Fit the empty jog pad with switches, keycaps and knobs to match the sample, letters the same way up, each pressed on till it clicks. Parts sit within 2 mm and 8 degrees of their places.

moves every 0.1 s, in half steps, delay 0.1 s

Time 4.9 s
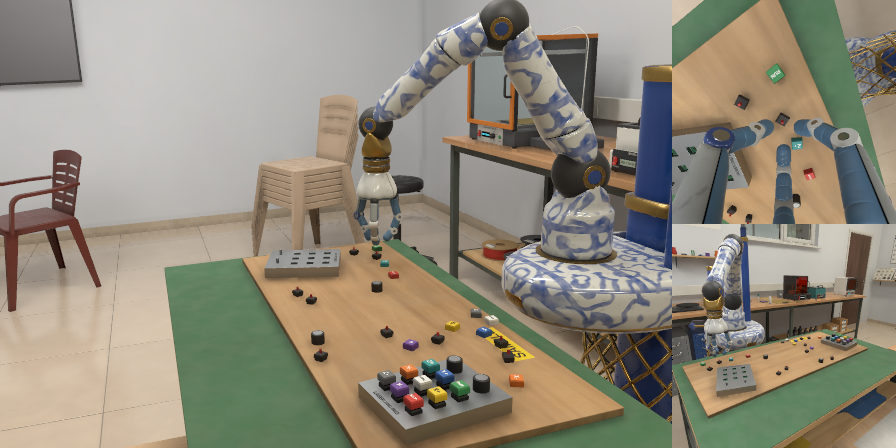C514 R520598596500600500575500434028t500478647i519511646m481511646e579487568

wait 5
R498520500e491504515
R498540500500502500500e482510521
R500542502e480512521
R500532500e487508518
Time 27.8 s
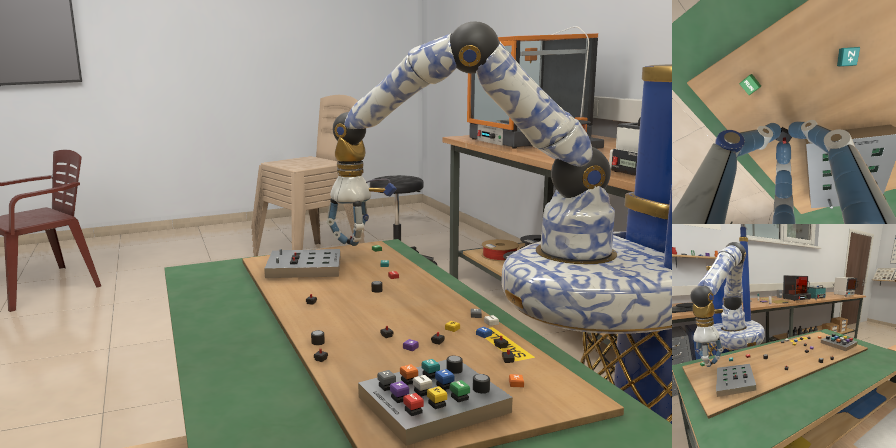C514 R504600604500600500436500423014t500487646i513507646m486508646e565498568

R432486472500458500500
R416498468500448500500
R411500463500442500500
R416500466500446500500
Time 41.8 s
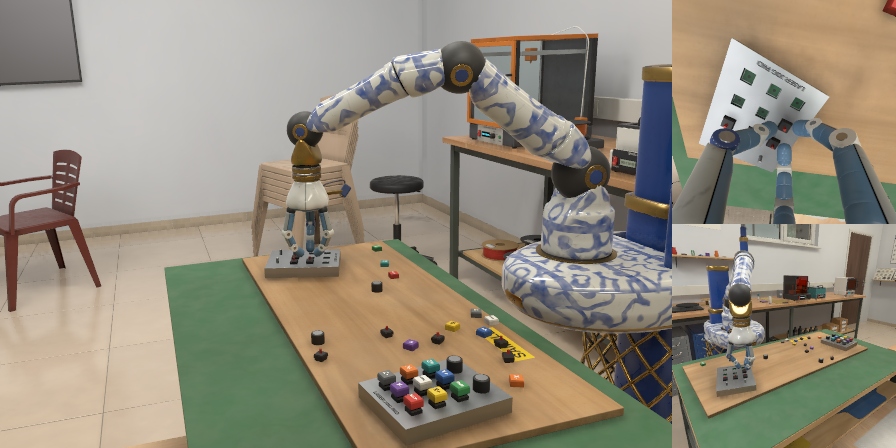C514 R482598575500600500495500400021t500483647i517510647m483510647e557506560

Rt500506500i495497500m505497500
Rt500505500m505497500
Rt500506500i495497500m505497500
Rt500506500i495497500m505497500
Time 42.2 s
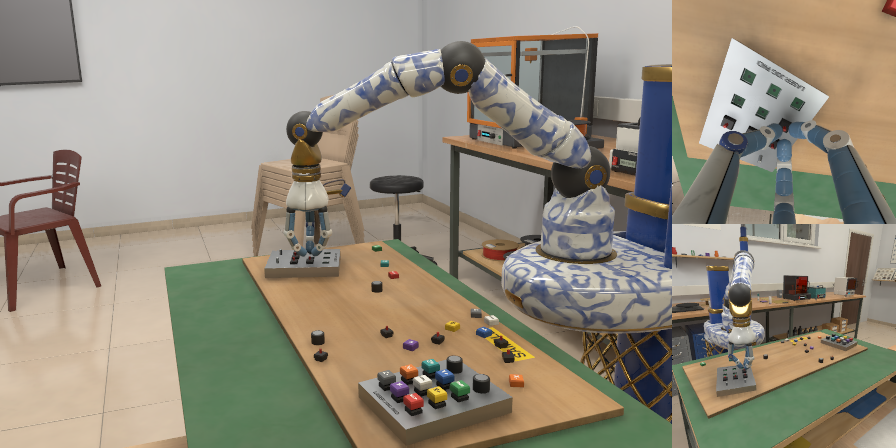C514 R482598575500600500495500400010t500490647i512507647m488507647e557506560

Ri495497500m505496500
Ri495497499m506496499
R500506500t500502499i498499499m503498499
R500516500t500506497i494496497m506496496
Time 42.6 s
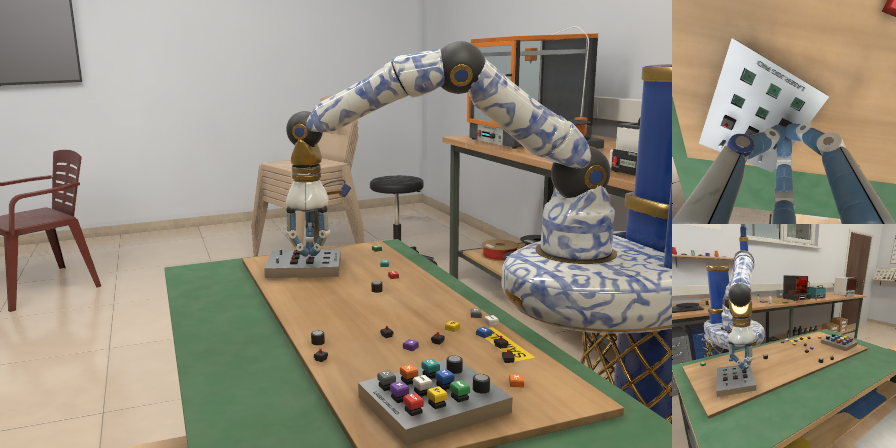C514 R482598575500600500495500400000t500494648i508505648m492505648e557506560

R500524500m506496496
R500524500t500506497
R500522498t500507497i493496496m508495496
hold
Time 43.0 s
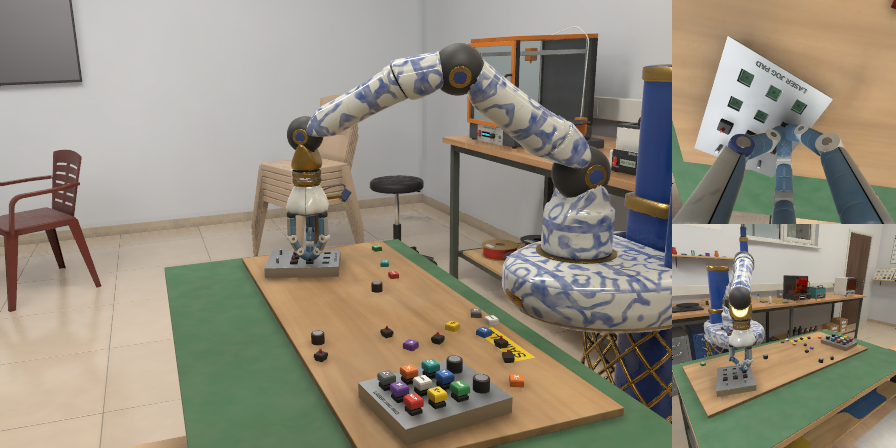C514 R482601575499600500495500400000t500495647i507504647m494504647e556507560

Rm508496496
hold
hold
R500500498t500503498i496498498m504498498
R501480494t500499500i499500500m500500501
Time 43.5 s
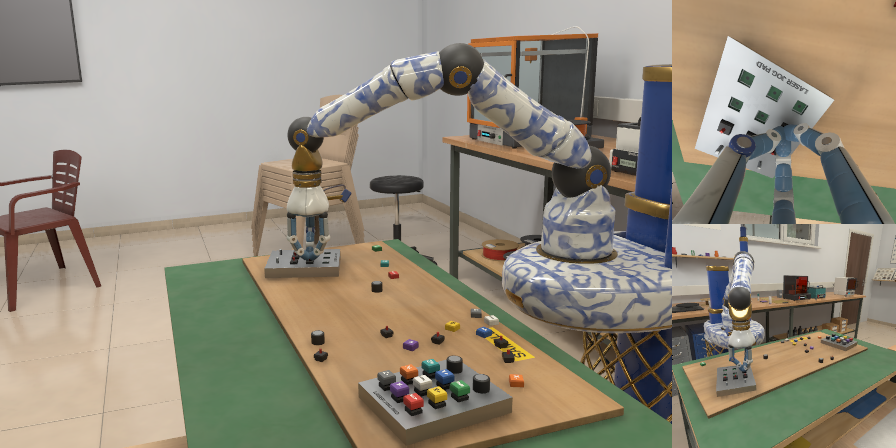C514 R482601575499600500495500400000t500496646i506503646m494503646e556507561

R507462481498498500500i501501500m499501500
R516454464500494500500t500494500i505503500m496502500
R523470445500490500500t500489499i509506500m492505499e527476470
R529490426500486500500t500485499i513508500m488507499
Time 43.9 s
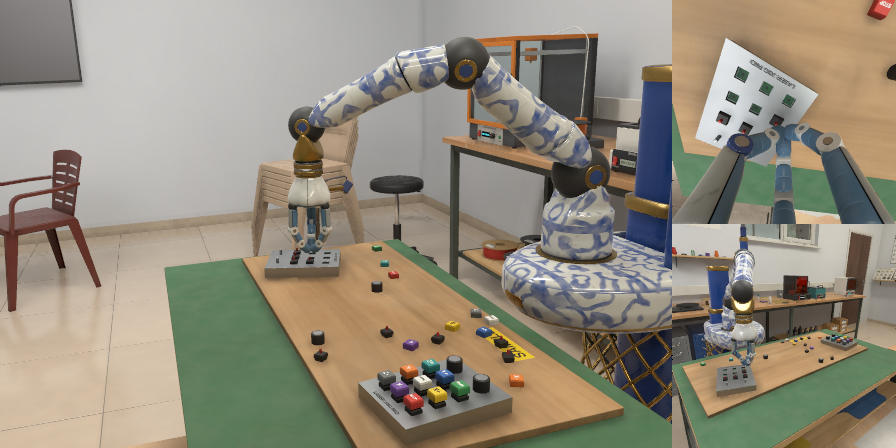C514 R484594571500600500497500400000t500493647i508504646m492504647e560504559

R536498407500484500500t500488500i510506501m490506500
R542500395500482498500i505503500
R545500390500482498500
R545500390500480500500
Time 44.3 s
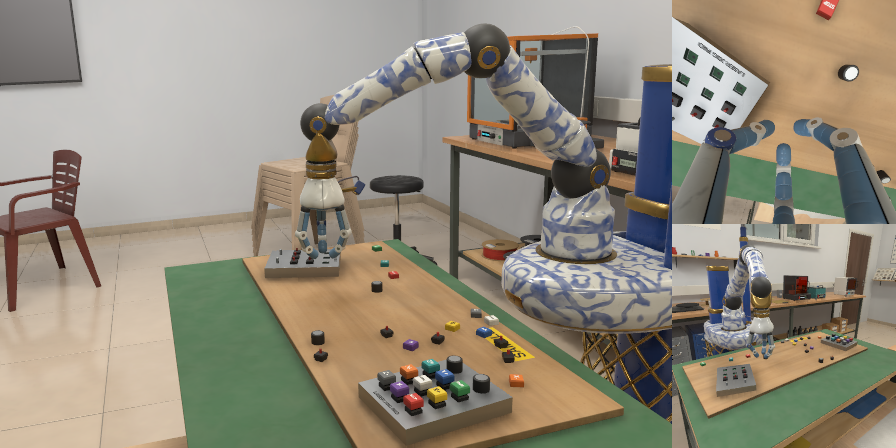C514 R492593553500600500508500400027t500479647i519511647m482510647e567499551

R545500390498480500500
R545500390498480498500
R545500390500480498500e527498458
R545500390500482500500
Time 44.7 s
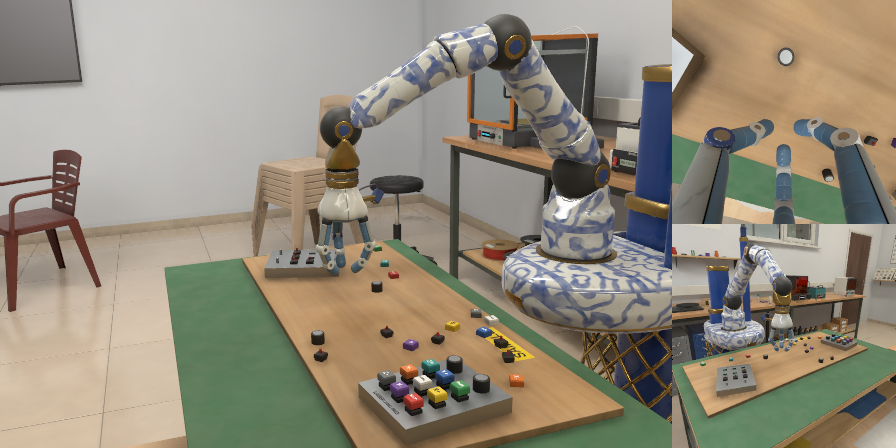C514 R502593529500600500523500403028t500478647i519511646m481511647e574496544

R545504390498482500500
R542510393498482500500
R538522405500482500500
R533532422500486500500
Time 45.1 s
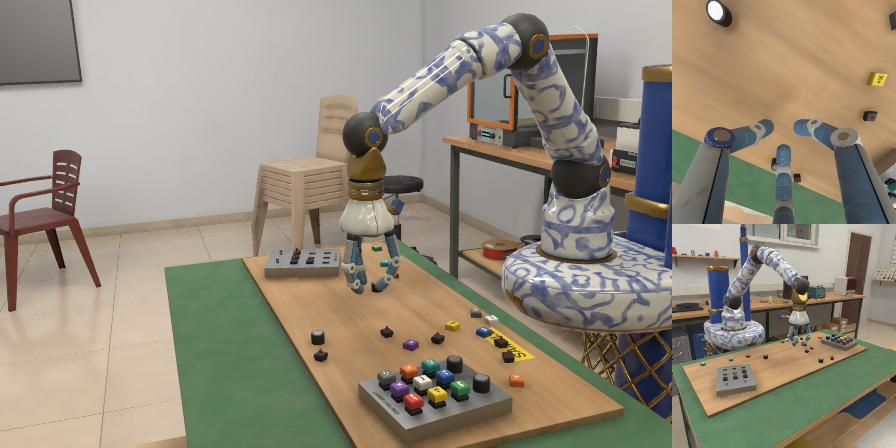C514 R512594506500600500536500407028t500478647i519511646m481511647e579497536

R524530443498490500500
R514522464498494500500
R507512481
hold
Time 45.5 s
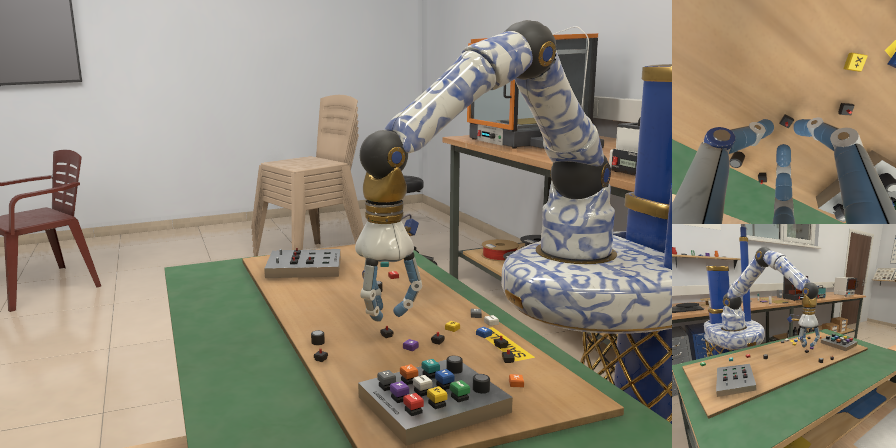C514 R517600493500600500543500410028t500478647i519511646m481511647e579500530

R500502500
hold
hold
hold
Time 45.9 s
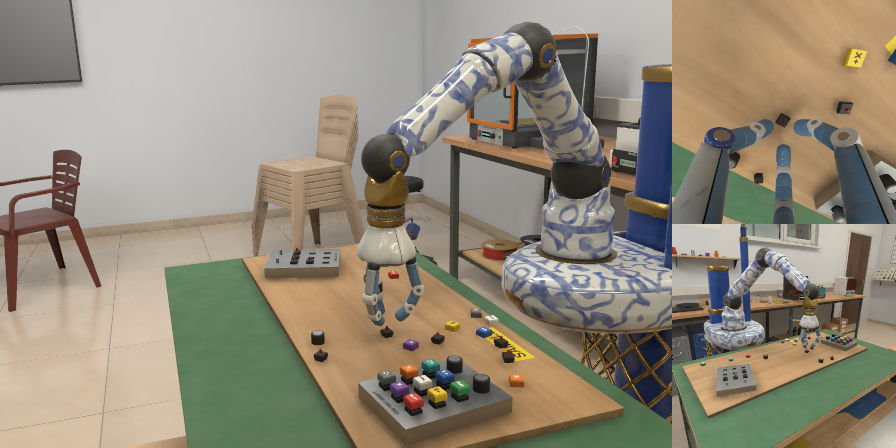C514 R517601492500600500544500410028t500478647i519511646m481511647e579500529

R501512504
R503524505
R502530502
R500528502e496512487
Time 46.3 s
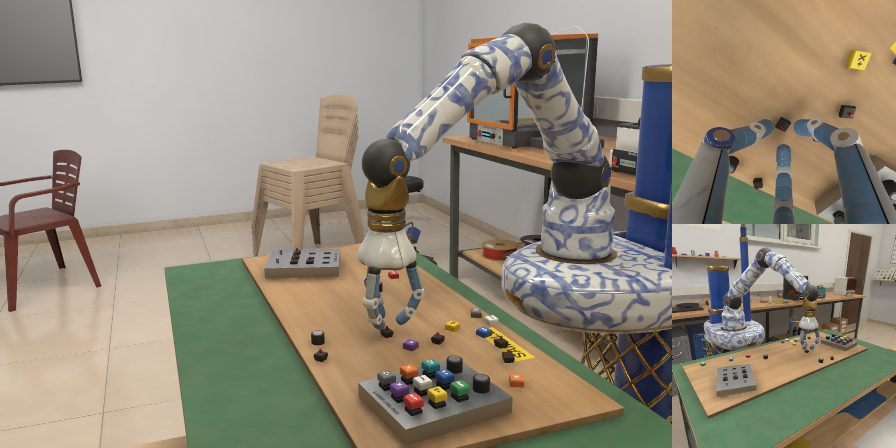C514 R518603493500600500543500410028t500478647i519511646m481511647e579501529

R500522502
R500514500
hold
R500502500
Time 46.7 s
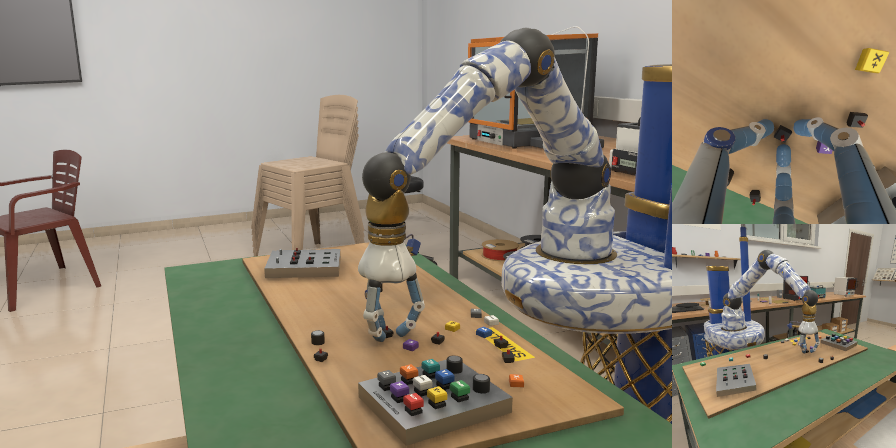C514 R518608493500600500544500410028t500478647i519511646m481511647e578503527

Rt500503500i498499500m503499500
Rt500505500i496498500m505498500
hold
Rt500505500i496498500m505497500
Rt500505500i496498500m504497500
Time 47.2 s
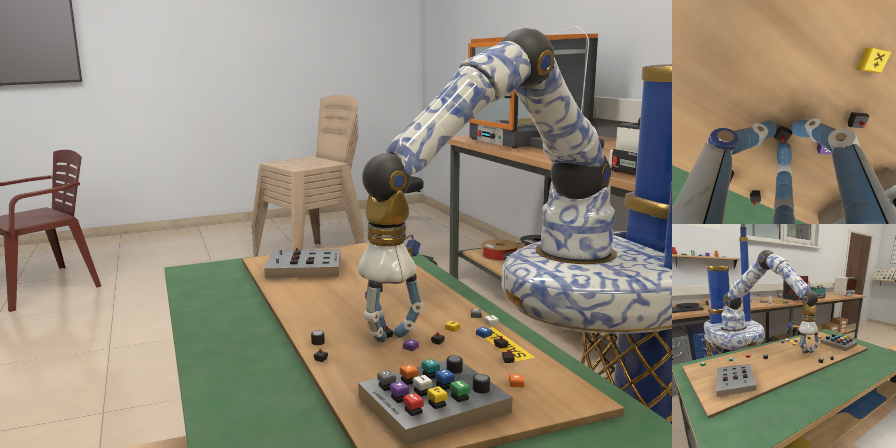C514 R518608493500600500543500410021t500482647i516509646m484510647e578503527

Rt500505500i496498500m504497500
Rt500502499i497499499m503498498
Rt500505497i493496496m508495496
Rt500506496i492495495m509495494
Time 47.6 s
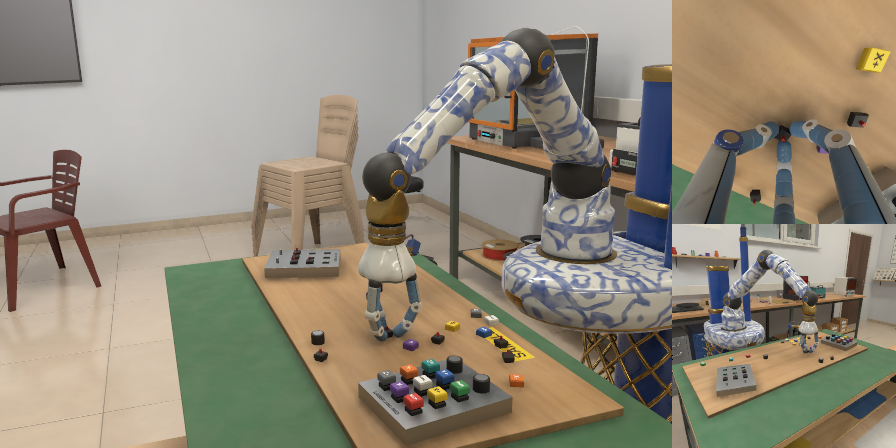C514 R518608493500600500544500410017t500485647i515508647m486509648e578503527

hold
Ri493496496m508496496
hold
hold
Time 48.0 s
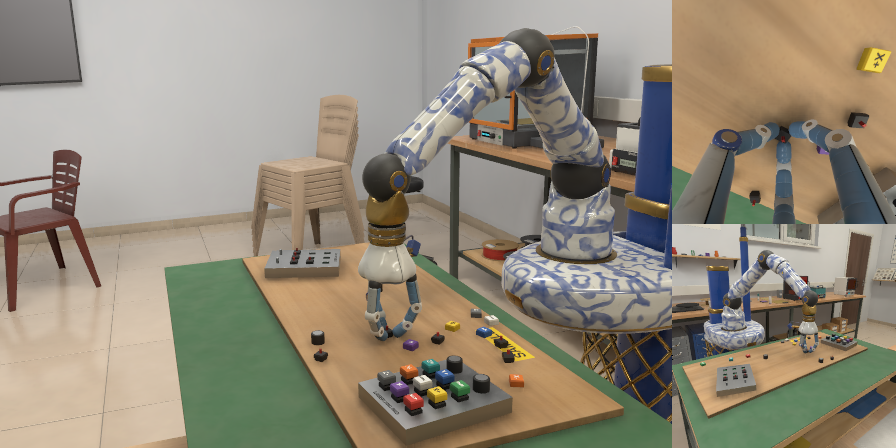C514 R518608493500600500544500410015t500485646i514507646m486508646e578503527

R502482500
R499462504
R493448519500502500500
R486446538500506500500
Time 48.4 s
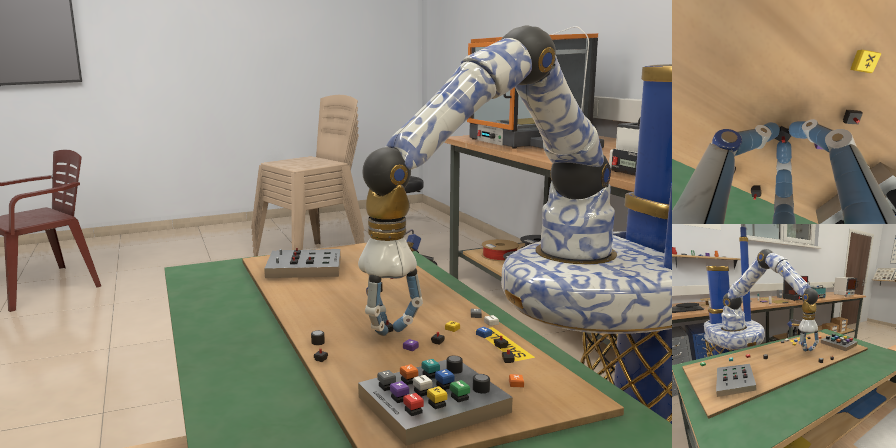C514 R518605493500600500544500410015t500485646i514507646m486508646e579501528

R477450563500510500500
R470456582500512498500t500505498i492497497
R461474601500514498500
R457490614500518500500
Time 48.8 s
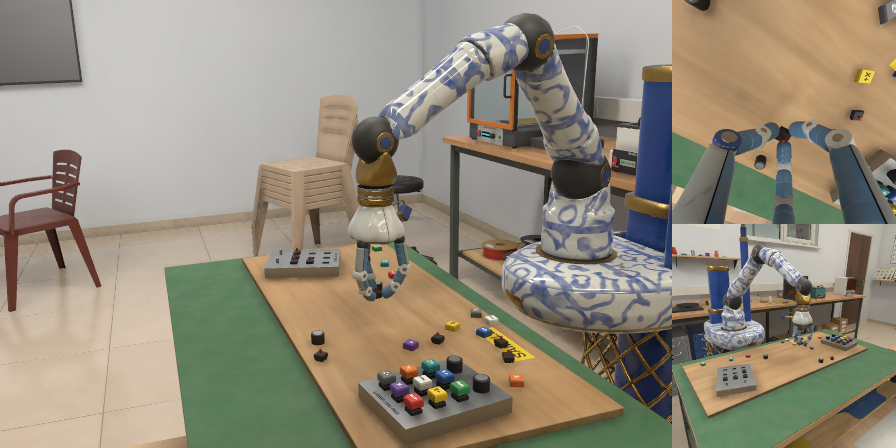C514 R513594505500600500538500407015t500485646i514508646m486508646e580496536

R456500620502520500500e480498535
R456500620502518500500e477502531
R456500618500518500500e472506534
R456500620500518500500
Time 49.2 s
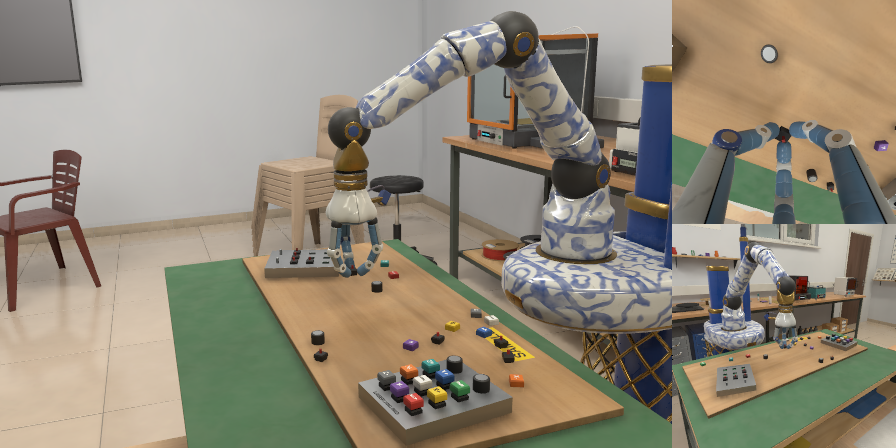C514 R503593530500600500525500403015t500485646i514508646m486508646e575495544

R455500622502518500500
R456500620502518500500
R458500621502520500500
R458500619500520500500
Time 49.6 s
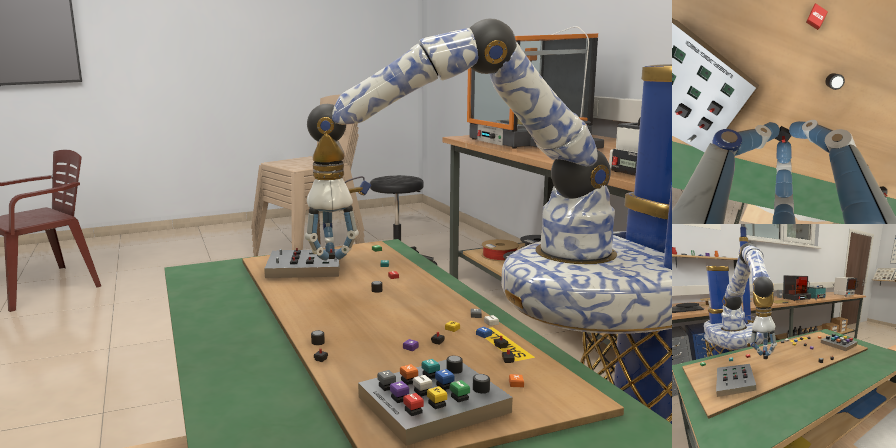C514 R493593556501600500512500401015t500485646i514508646m486508646e567498553

R463508603500516502500
R470518584502512502500e467530529
R478520561502510502500i492497496m509497496e473526518
R483518540
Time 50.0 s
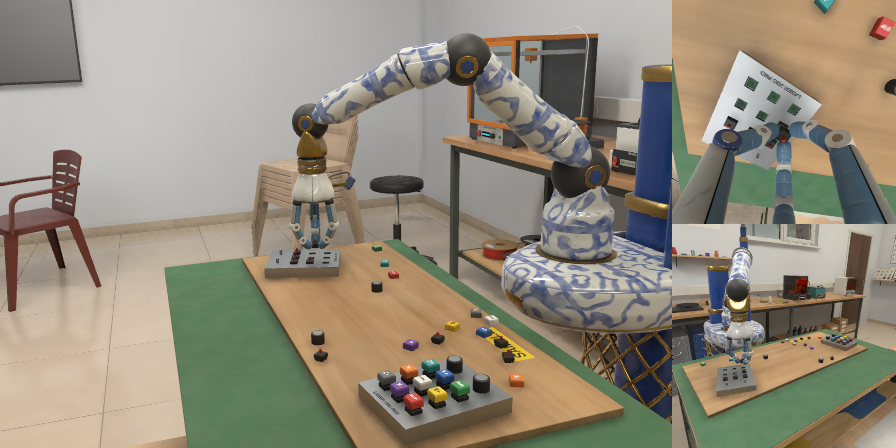C514 R485595578500600500499500400015t500485646i514508646m486508646e559504562

R492512521
R499508506500502500500
hold
hold
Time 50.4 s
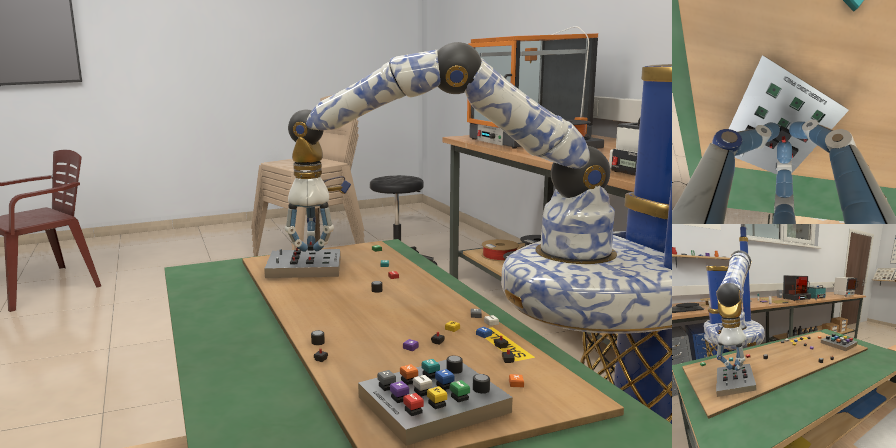C514 R483598583500600499496499400015t500485646i514508646m487508646e556507564

hold
hold
hold
R500510500
R500518500502498500500
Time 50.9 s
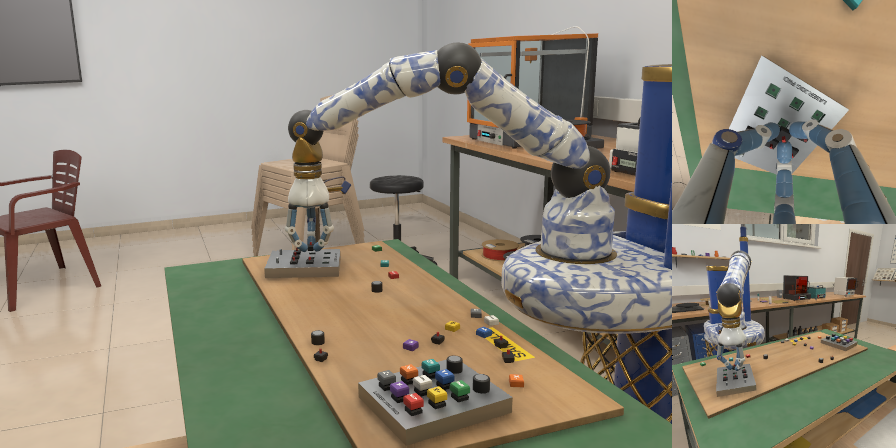C514 R483598583500600500496500400015t500485646i514508646m487509646e556507564

R500520500
R500514500500500500500
R500510500
R500506500
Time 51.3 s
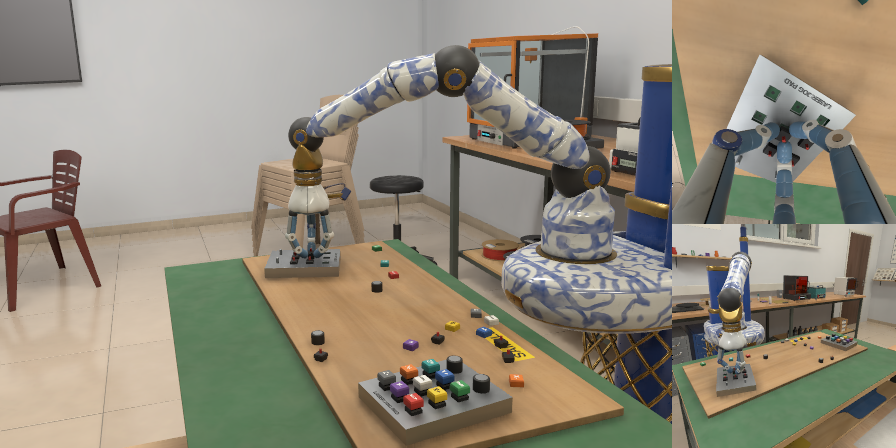C514 R483602583500600500497500400015t500485646i514508646m487509646e555508564

hold
hold
R500500500t500504498i491497496
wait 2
Rt500502499i495499498m504498498
Rt500501500i500499500m501500500
Rt500499500i501500500m499501500
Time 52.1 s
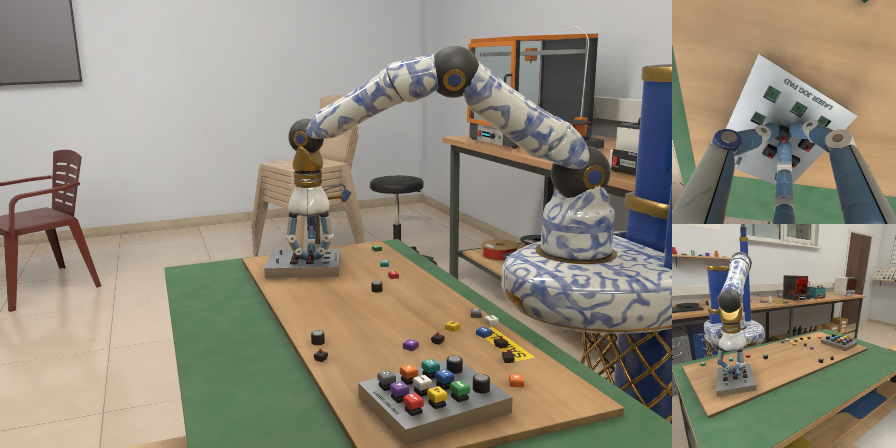C514 R483602583500600500497500400015t500485646i514508646m486508646e555508564

Rt500498500i502501500m499501500
Rt500498500i502501500m498501500
Rt500498500i502502500m498501500
hold
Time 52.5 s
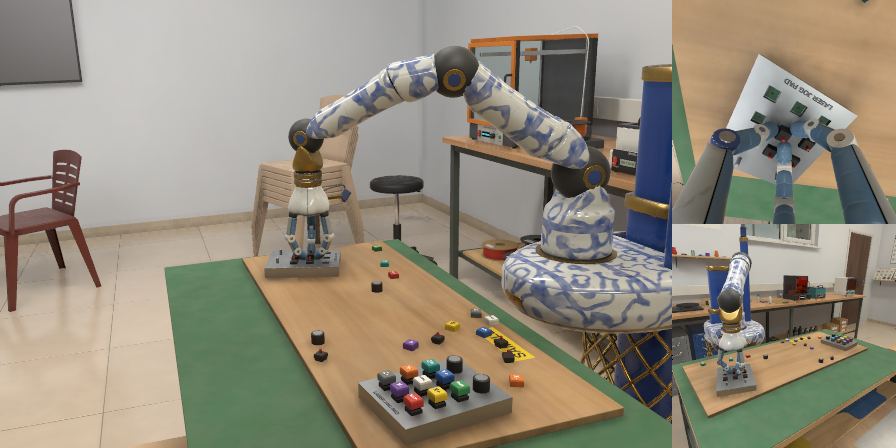C514 R483602583500600500497500400019t500483646i516509646m485509646e555508564

Rm498501500
R500490500i501501500
R500472500i501501500m499501500
R500468502t500504500i497498500m503498500
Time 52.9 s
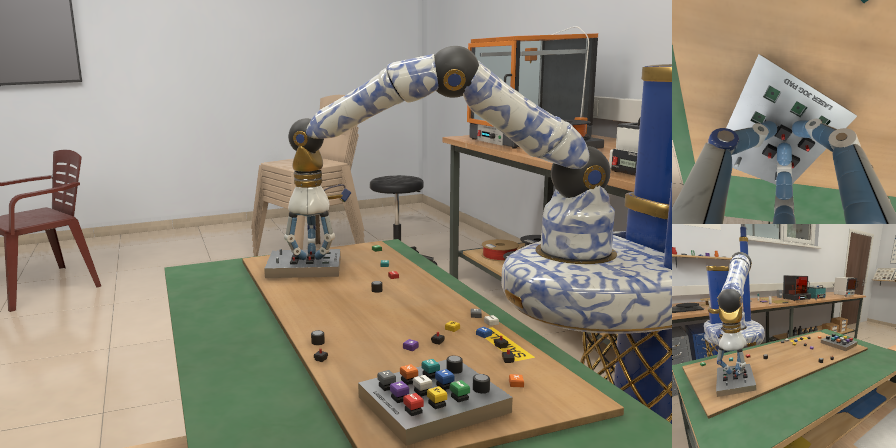C514 R483602583500600500497500400022t500482646i517510646m483510646e555508564

hold
R500496500t500504500
Rt500504500i497498500m504497500
Rt500504500i497498500m504497500
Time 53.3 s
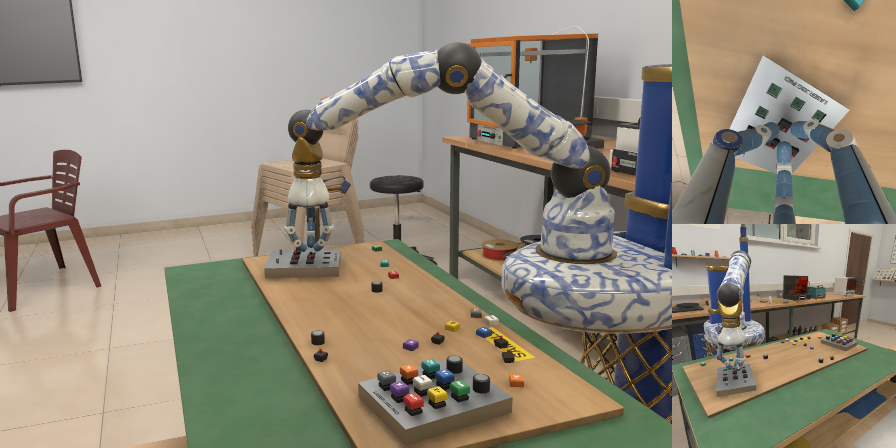C514 R483598583500600500497500400016t500486646i515509646m486509646e556507564

Rt500504500i497498500
Rt500504500i496498500m504498500
Rt500504500i496498500m504498500
Rt500504500i496498500m504498500
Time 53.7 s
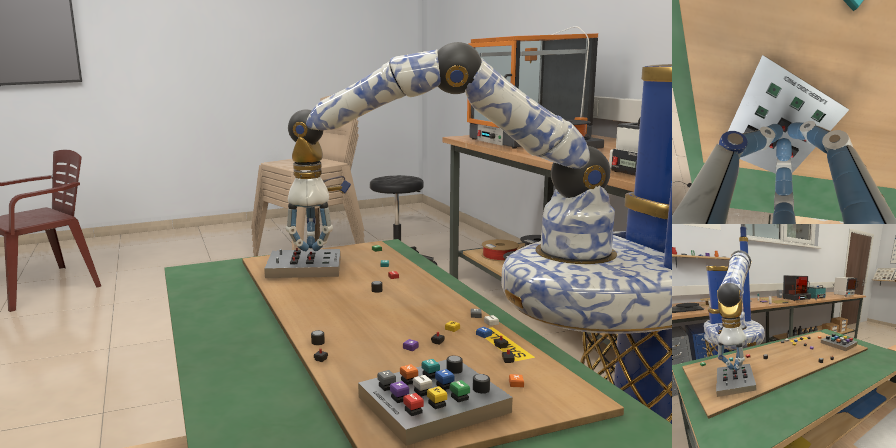C514 R483598583500600500497500400008t500490646i511507646m489506647e556507564

Rt500504500i496498500m504497500
Ri496498500m504497500
Rt500503500i496497500m504497500
R500506500t500502499i498498499m503498498
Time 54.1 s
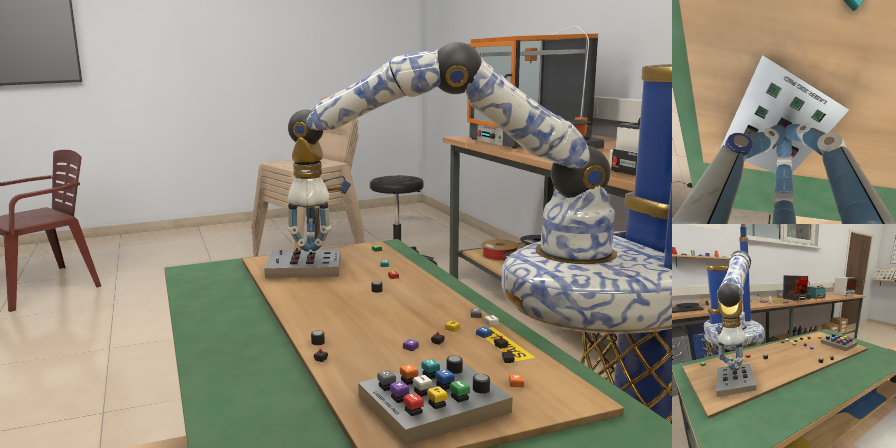C514 R483598583500600500497500400001t500493647i508505647m493505648e556507564

R500516500t500506498i495496497m507496496
R500522500t500506497i494496496
R500522500
R502522500t500506497i493496496m507496496
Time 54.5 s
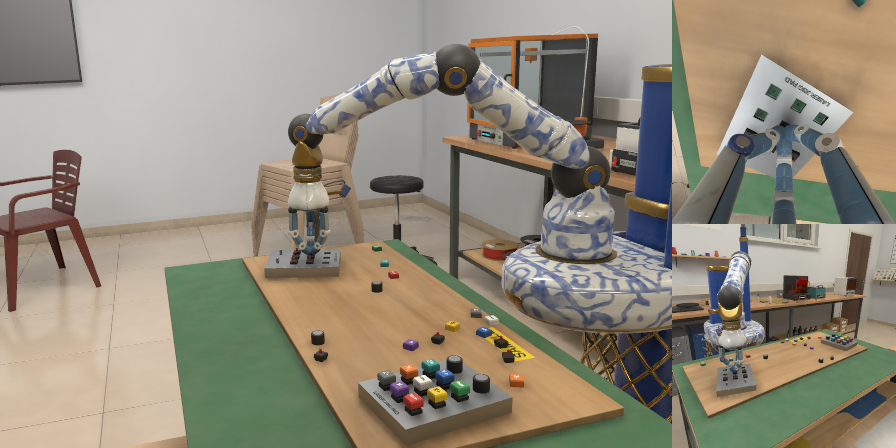C514 R482600583500600500496500400000t500495647i506503646m495503646e556508564

Ri493497497
R500518498i493497497
hold
hold
R501498496t500503499i496498498m504498498
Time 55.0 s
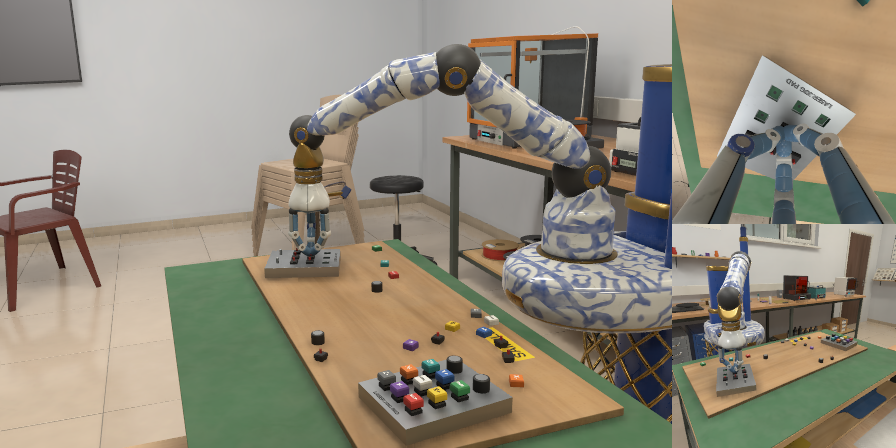C514 R483601584499600500496500400000t500496646i506502646m494503647e556508564

R501480494t500499500i499500500m500501500
R502464478500502500500t500498500i501500500m498501500
R503456460500506500500t500493499i506503500m494503500
R505472434500508500500t500489499i510506500m490505500
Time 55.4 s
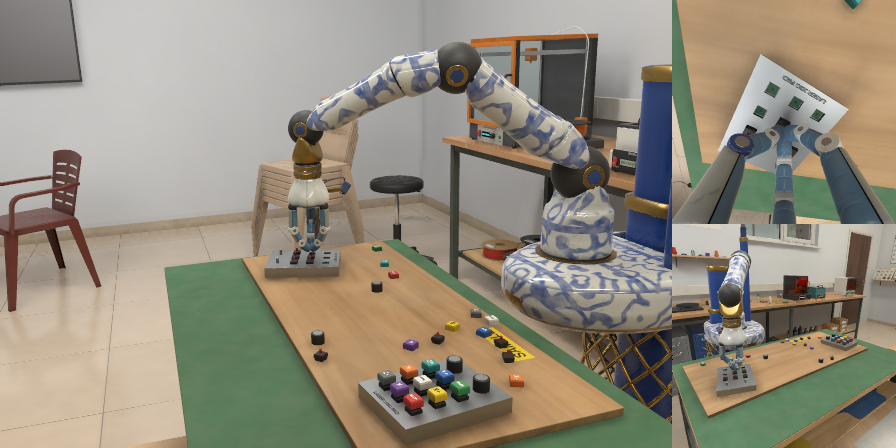C514 R483597582500600500496500400000t500493647i506503647m493504647e557506563

R505490412498512500500t500486500i512508500m488507500
R506498391498514500500i509506500e511500445
R506500379500516500500t500494500
R507500371500518500500m498501500
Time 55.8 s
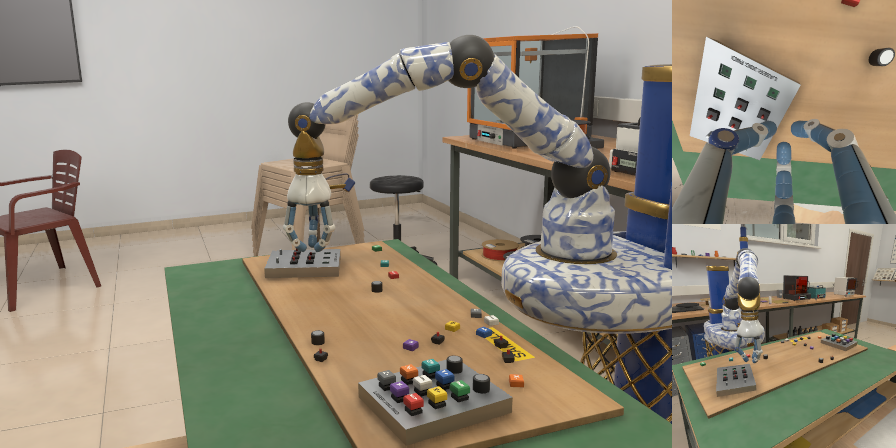C514 R484593564500600500488500401024t500480647i517510646m483510646e561504555

R507500371498518500500
R507500373498518500500
R507500371500516500500
R507500371500516500500
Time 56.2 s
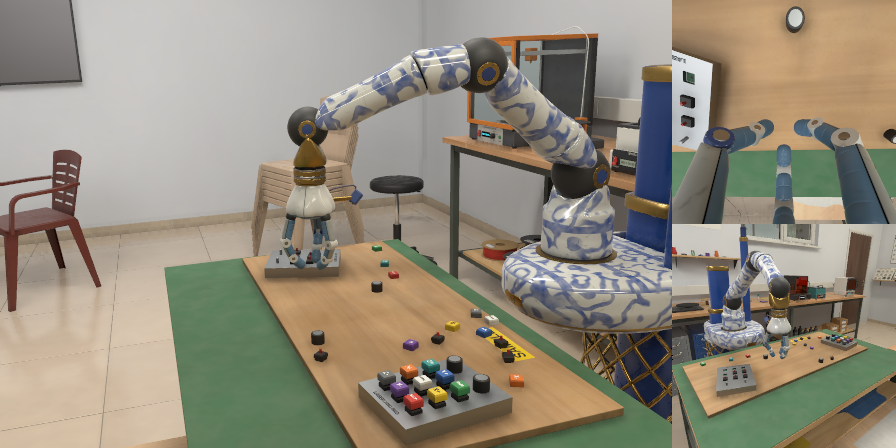C514 R486593537500600500474500403028t500478646i519511646m481511647e563506543

R507500373498518500500e503534444
R507500371498518500500e501540443
R507502371498516500500e497548447
R509506374498516500500
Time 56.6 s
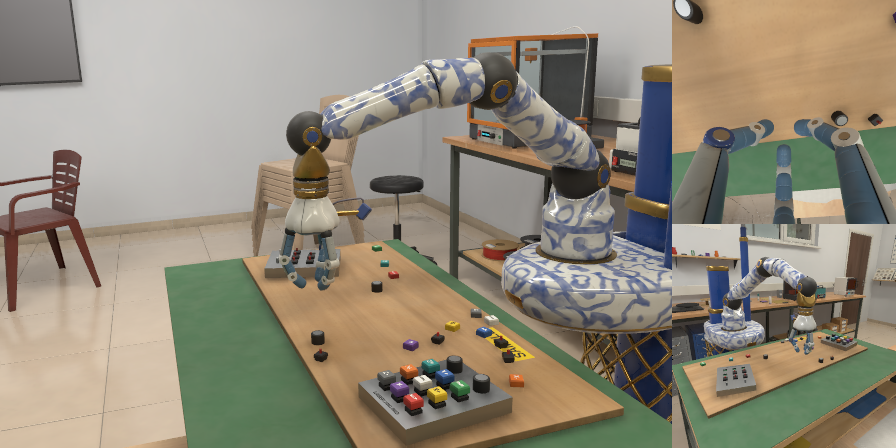C514 R488593509500600501462501408028t500478646i519511646m481511647e564513531

R508512378498516500500
R506524390498514502500
R505532410498512502500
R503530436498510502500
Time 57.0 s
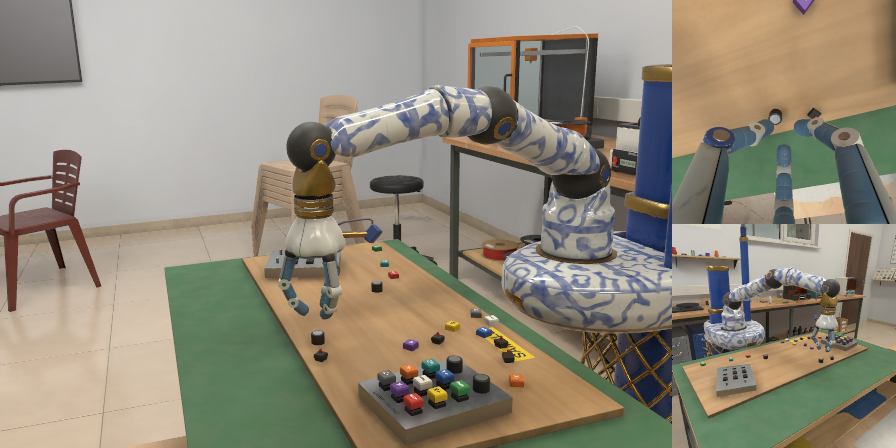C514 R490596483500600501451501413028t500478646i519511646m481511647e562528521

R501524458
R500514478498502500500
hold
hold
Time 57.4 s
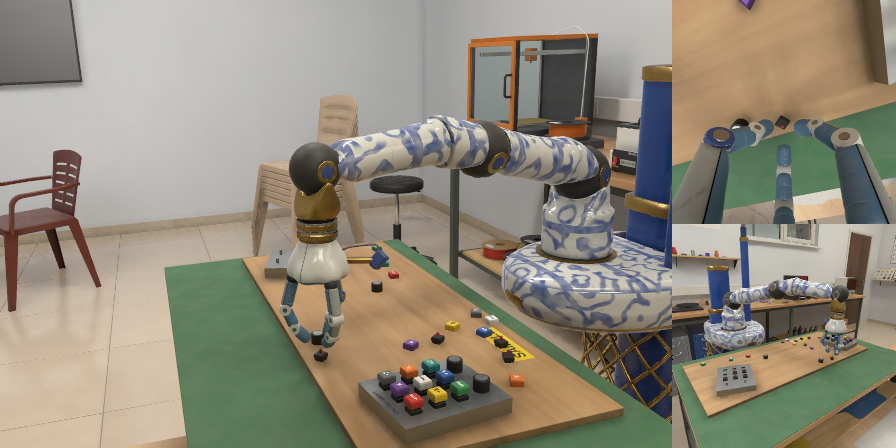C514 R491601473500600500447500415028t500478646i519511646m481511647e558540519

hold
hold
hold
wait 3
R499510504
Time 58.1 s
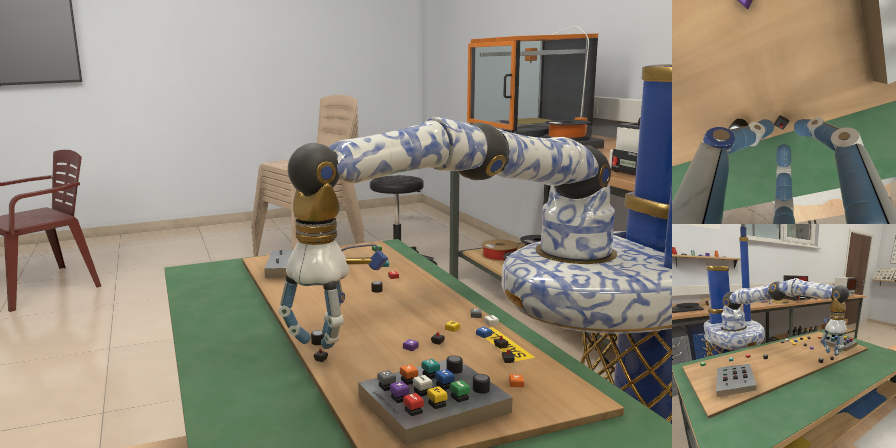C514 R490601473500600500447500415028t500478646i519511646m481511647e558540519

R497522506500502500500
R497528504
R500528500
R502522500
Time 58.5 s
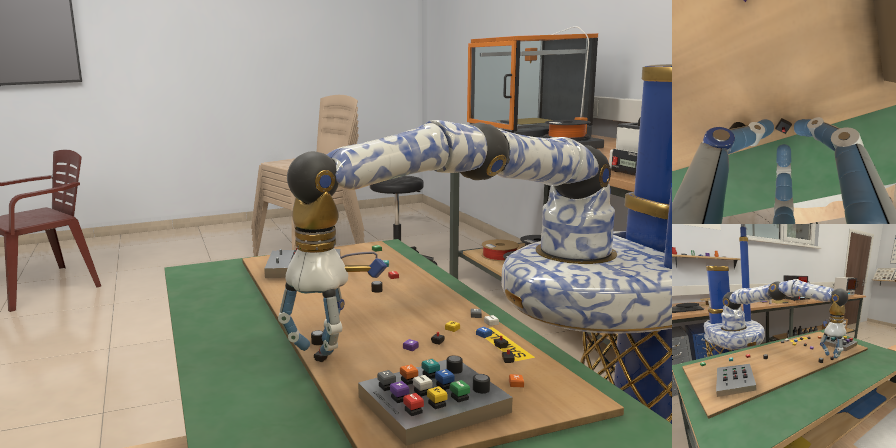C514 R490605474500600500446500416028t500478646i519511646m481511647e558540519

R500514500
R500506500
R500502500
hold
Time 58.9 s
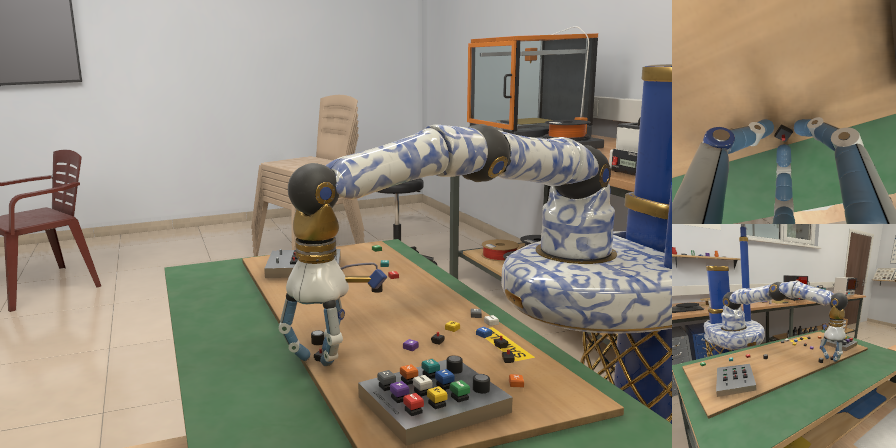C514 R490608474500600500446500416028t500478646i519511646m481511647e558541518

Rt500502500i498499500m502499500
Rt500505500i497498500m504498500
hold
Rt500505500i496498500m504498500
Rt500505500i496498500m504497500
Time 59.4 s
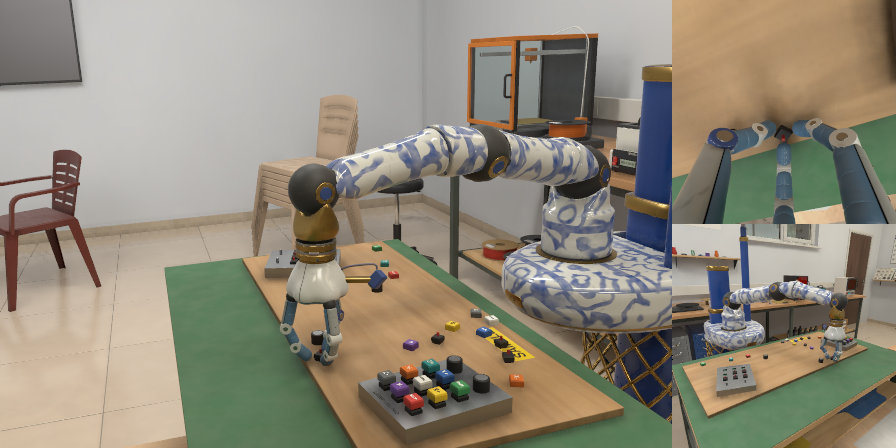C514 R490608474500600500446500416022t500482646i517510646m484510647e558541518

Rm504497500
Rt500501500i499500500m501499500
Rt500503498i495497497m505497497
Rt500506496i492495495m509495494
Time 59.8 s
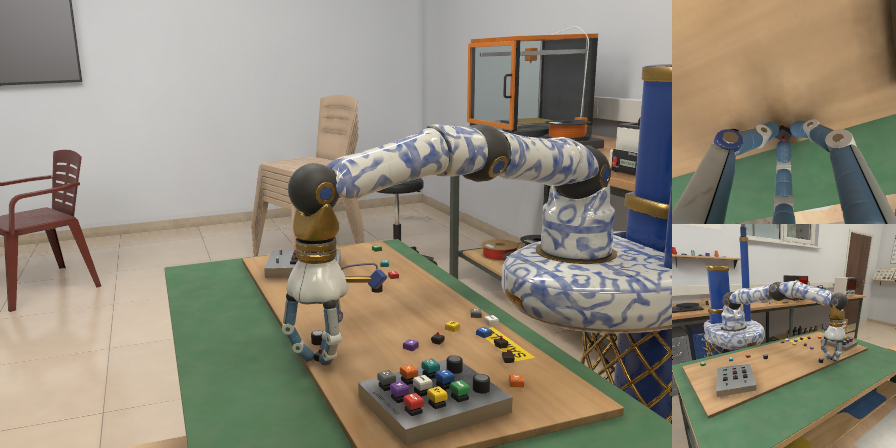C514 R490608474500600500446500416017t500484647i515509647m485508647e558541518

Rm509496495
Ri493496497
Rt500505498m507497497
hold
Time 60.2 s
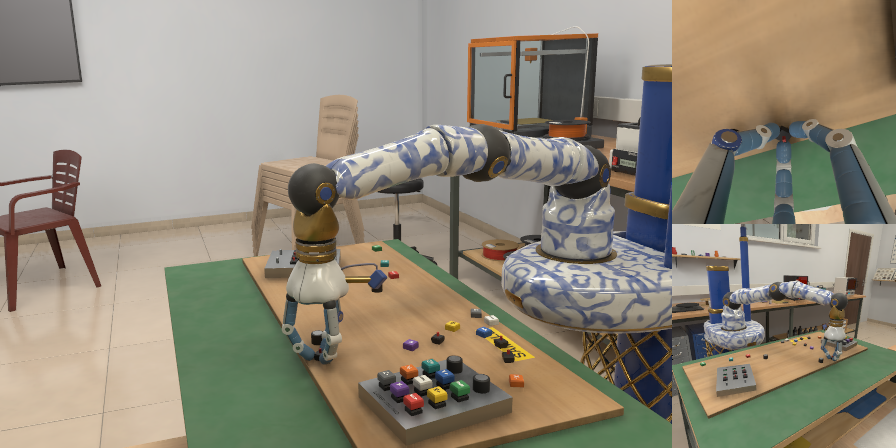C514 R490608474500600500446500416015t500486645i515508646m487508646e558541518

Ri492497496
hold
R500496500
R500480500
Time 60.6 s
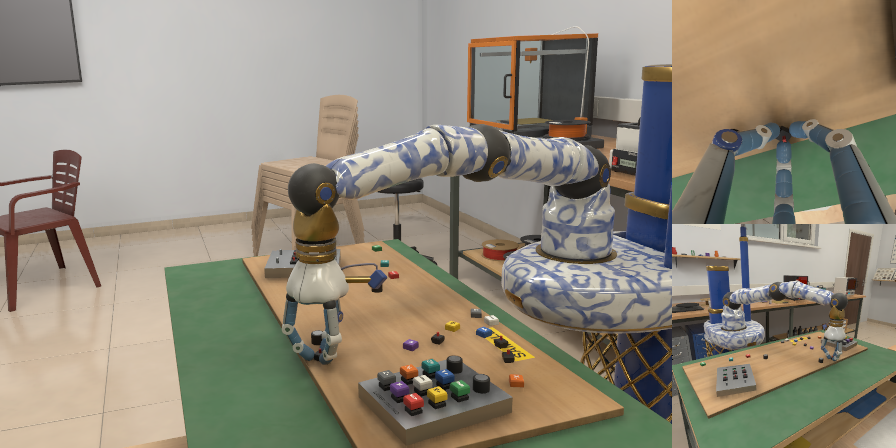C514 R490608474500600500446500416015t500486646i514508646m487508646e558541518

R501464504
R499450518500498500500
R498446538500496500500
R497450564500492500500
